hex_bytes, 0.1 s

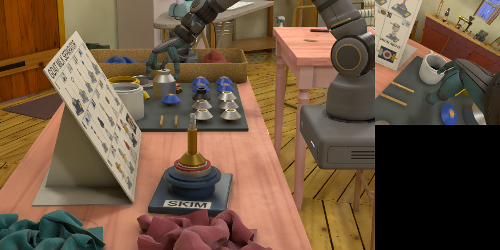R -71 400 1682, -5 94 -34, -99 0 14, 43, tips 13 1 105, 13 77 105, 5 37 62. Base. Camera 1343, 0 31 95, 100 0 0

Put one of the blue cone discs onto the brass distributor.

6D880680C7DF830859787800800800800800800800800800800800800
